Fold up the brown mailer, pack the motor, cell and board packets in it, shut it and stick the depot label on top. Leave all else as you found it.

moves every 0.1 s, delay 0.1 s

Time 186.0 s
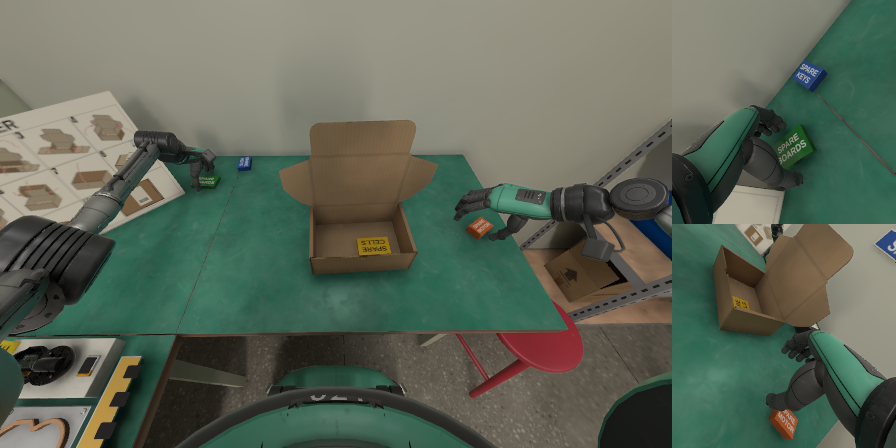C552 R581601326489597520420480556070t515505624i521589625m504589625r488590622l473588610e627552224 L396623392479598501493500400077t515500624i521407626m504407625r488407622l473405607e410565284 E500546

hold
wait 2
Lt500497500i500501500m500503500r500502500l500502501
Lt500495500i500504500m500505500r500505500l500504502
Lm500505500
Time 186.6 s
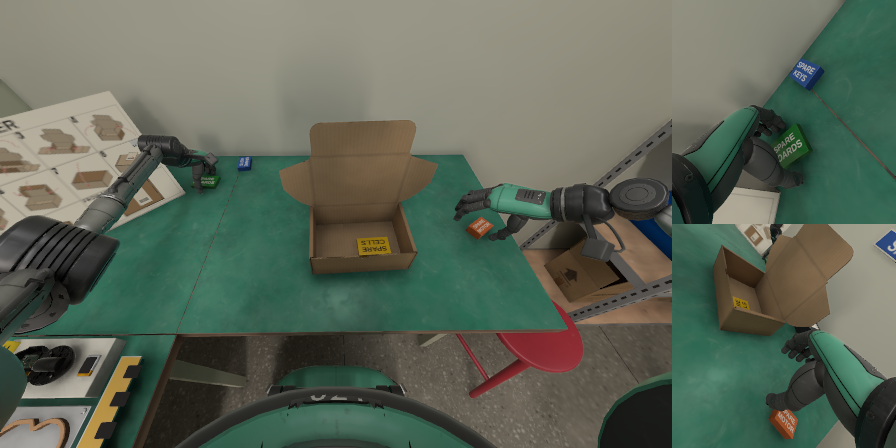C552 R581601326489597520420480556070t515505624i521589625m504589625r488590622l473588610e627552224 L397625392479598502493500400076t515499624i521408626m504408625r488407622l473406607e411565284 E500546

Lt500495500i500504500m500505500r500505500l500504501
Lt500495500i500504500m500505500r500505500l500506501
Li500504500m500505500r500505500l500506500
Lt500496500i500504500m500505500r500505500l500505500
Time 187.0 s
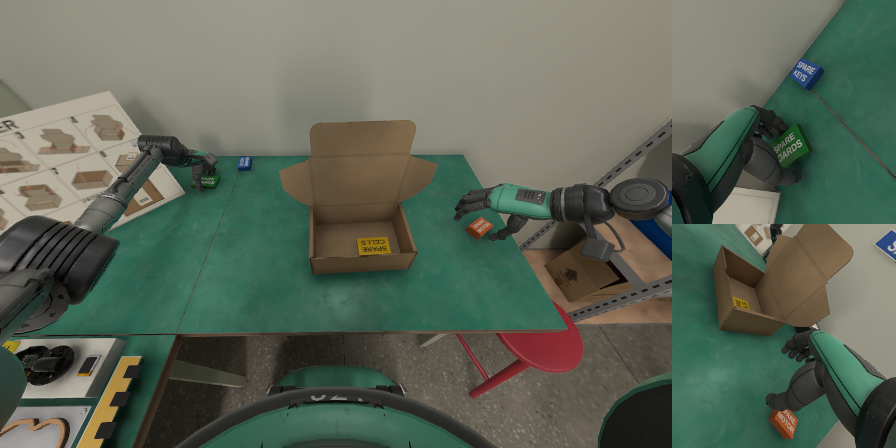C552 R581601326489597520420480556070t515505624i521589625m504589625r488590622l473588610e627552224 L397625392479598502493500400064t515493624i521413626m504415625r488414622l473412609e411565284 E500546

Lt500496500i500504500m500505500r500505500l500504500
Lt500496500i500504500m500505500r500505500l500505500
Lt500496500i500504500m500505500r500505500l500505500
Lt500496500i500504500m500505500r500505500l500504500
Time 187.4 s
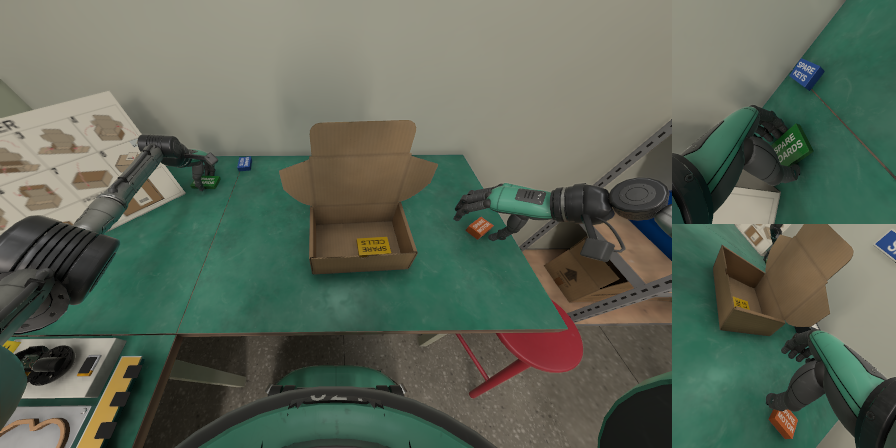C552 R581601326489597520420480556070t515505624i521589625m504589625r488590622l473588610e627552224 L397625392479598502493500400054t515488624i521418626m504421625r488420622l473419609e411565284 E500546

Lt500496500i500505500m500505500r500505500l499505500
Lt500501500i500505500m500500499r500505500l499505500
Li500506500r500505500l500505500
Lt500496500i500501500m500502500l500502500
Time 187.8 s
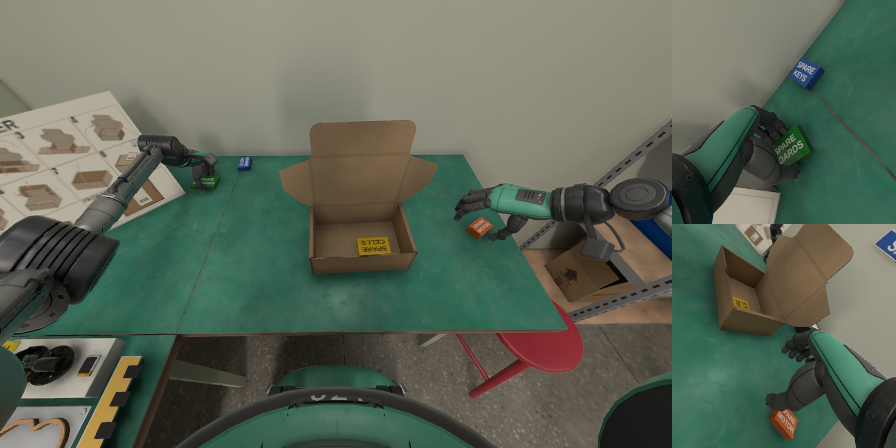C552 R581601326489597520420480556070t515505624i521589625m504589625r488590622l473588610e627552224 L397625392479598502493500400049t515487625i521423626m504424626r488426622l472425609e411565284 E500546

Lt501490499i500502499m500503500
Lt501485499i500504499m500504500
Lm500504499
Li500507499m500506499r500501500l500501500
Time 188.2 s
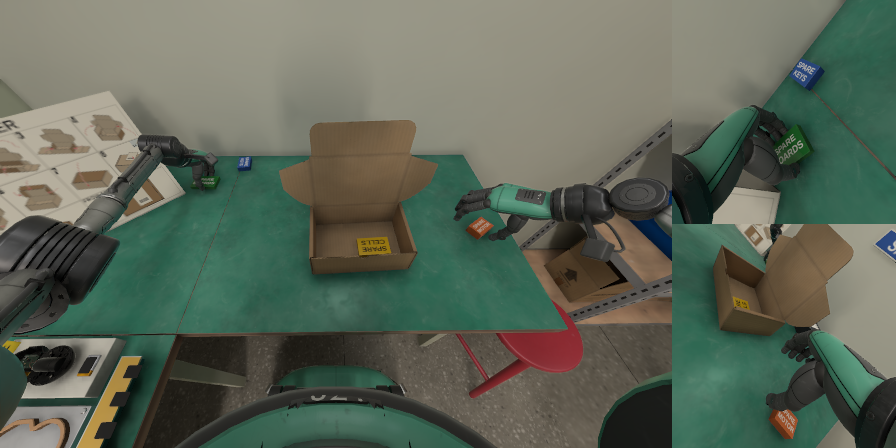C552 R581601326489597520420480556070t515505624i521589625m504589625r488590622l473588610e627552224 L397625392479598502493500400047t515486624i521423625m504424625r488429622l472427609e411565284 E500546

Lt500488498r500502499
hold
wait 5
L500485500
L500470500
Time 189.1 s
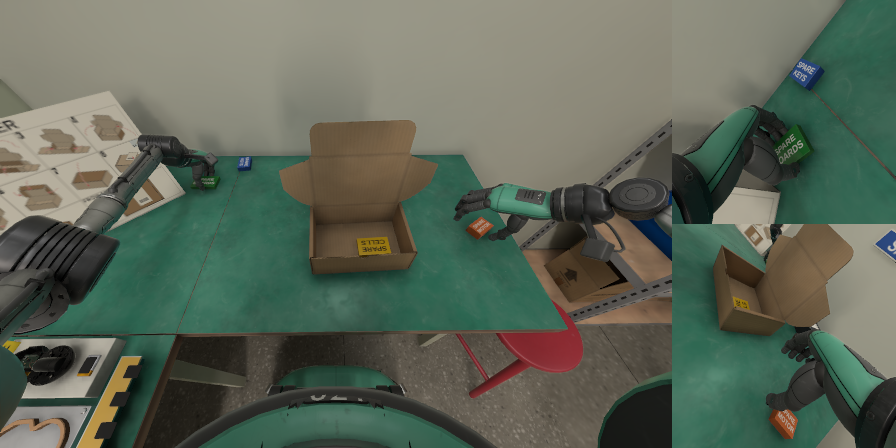C552 R581601326489597520420480556070t515505624i521589625m504589625r488590622l473588610e627552224 L397625392479598502493500400046t515486624i521424625m504425626r488430621l472428609e411565284 E500546

L500456499
L504451497
L516456489e482494490
L530469480
